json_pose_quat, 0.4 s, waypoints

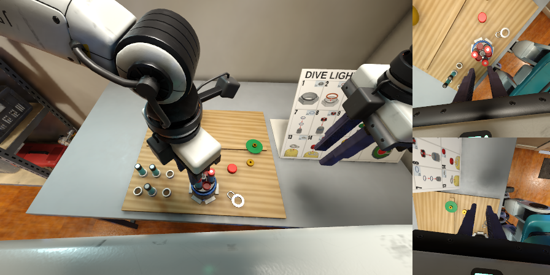R 301 -265 1025, 0 0 -100, -99 11 0, 25. L 284 31 988, 1 0 -100, -76 -65 0, 32. Base. Head -2 55. Camera 142 -3 1323, 57 -2 -82, -4 -100 0
{"right": {"position": [0.301, -0.265, 1.025], "rotation": [0.002, -0.669, 0.744, -0.001], "gripper": 0.025}, "left": {"position": [0.284, 0.031, 0.988], "rotation": [0.000, -0.908, 0.418, -0.004], "gripper": 0.032}, "base": [0.000, 0.000, 0.000], "head": [-0.035, 0.959]}

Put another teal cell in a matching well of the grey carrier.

{"right": {"position": [0.301, -0.264, 1.025], "rotation": [0.001, -0.669, 0.744, -0.001]}, "left": {"position": [0.291, 0.155, 0.921], "rotation": [-0.003, -0.817, 0.576, -0.001]}, "head": [-0.033, 0.958]}
